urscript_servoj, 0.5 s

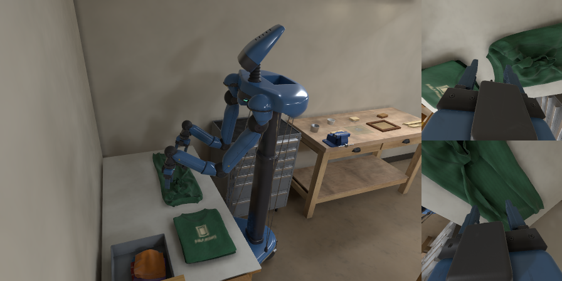R joints 5 0 128 0 -114 -66, 444 -252 177, 24 -3 -97, 84 -50 22, 60. L joints -16 25 93 -2 -112 -8, 567 86 168, 9 1 -100, -39 -92 -4, 60. Torso joints 748. Base. Camera 685 1443 1206, -24 -85 -48, -97 25 3
servoj([0.0949, 0.0032, 2.2258, -0.0053, -1.9864, -1.1436]) # right
rq_move(93) # right
servoj([-0.2737, 0.4303, 1.6179, -0.0354, -1.9606, -0.1461]) # left
rq_move(93) # left
set_torso([0.748])
set_base([0.000, 0.000, 0.0000])

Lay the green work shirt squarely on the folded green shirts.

servoj([-0.1504, -0.0006, 2.1813, -0.0458, -1.9680, -0.7728]) # right
servoj([-0.2445, 0.4651, 1.5230, -0.0360, -1.9204, 0.1521]) # left
set_base([0.000, 0.000, -0.0001])
